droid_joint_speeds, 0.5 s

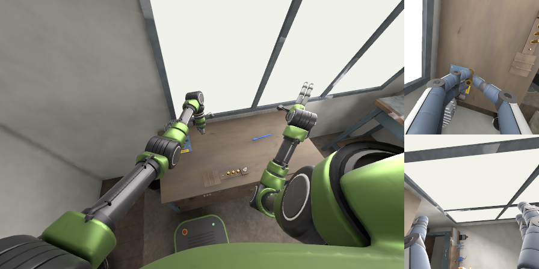R joints 40 10 121 0 -81 0, 548 -615 535, 77 -64 0, 0 0 100, 126, tips 0 -87 139, 12 86 140, -12 85 140. L joints -29 53 36 22 -110 37, 636 -126 302, 19 -6 -98, -98 -12 -18, 1, tips 0 8 145, 12 -9 147, -12 -11 146. Torso joints 834. Base. Camera 106 -18 1029, 56 -12 -82, -22 -98 0

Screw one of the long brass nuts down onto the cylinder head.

[0.00, 0.00, 0.00, 0.00, 0.00, 0.00, 0.00, 0.000, 0.000, 0.000, 0.000, 0.000, 0.000, 0.000, 0.000, 0.000, 0.16, -0.15, 0.31, 0.35, 0.32, 1.06, 1.00, 0.000, 0.000, 0.000, 0.000, 0.000, 0.000, 0.000, 0.000, 0.000, 0.000, 0.000, 0.000, 0.000]
